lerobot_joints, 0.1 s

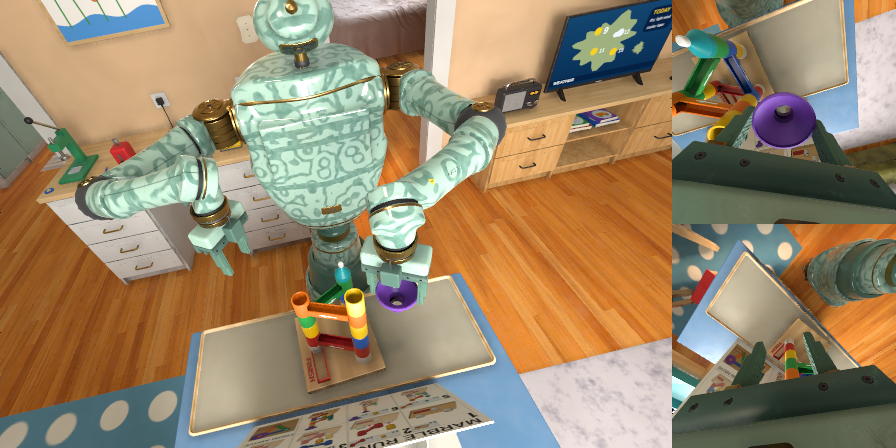R joints 87 54 -69 123 -135 133 143, 383 -231 300, 1 -1 -100, -84 55 -1, 53. L joints 98 15 -90 72 131 -114 63, 537 74 278, 0 1 -100, 52 86 1, 78. Torso joints 408. Base. Camera 883 -35 814, -72 4 -69, 18 98 -13
{"right_j1.pos": 86.7, "right_j2.pos": 53.8, "right_j3.pos": -69.1, "right_j4.pos": 122.5, "right_j5.pos": -135.1, "right_j6.pos": 132.7, "right_j7.pos": 142.8, "right_grip.pos": 48, "left_j1.pos": 98.3, "left_j2.pos": 15.1, "left_j3.pos": -89.6, "left_j4.pos": 71.6, "left_j5.pos": 130.6, "left_j6.pos": -114.3, "left_j7.pos": 63.3, "left_grip.pos": 71, "t1.pos": 408.1, "forward.pos": 0.0, "left.pos": 0.0, "turn_left.pos": 0.0}

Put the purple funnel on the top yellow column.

{"right_j1.pos": 86.6, "right_j2.pos": 53.9, "right_j3.pos": -69.0, "right_j4.pos": 122.5, "right_j5.pos": -135.1, "right_j6.pos": 132.6, "right_j7.pos": 142.8, "right_grip.pos": 48, "left_j1.pos": 103.3, "left_j2.pos": 9.2, "left_j3.pos": -89.4, "left_j4.pos": 62.3, "left_j5.pos": 137.1, "left_j6.pos": -119.4, "left_j7.pos": 63.1, "left_grip.pos": 62, "t1.pos": 408.1, "forward.pos": 0.0, "left.pos": 0.0, "turn_left.pos": 0.0}
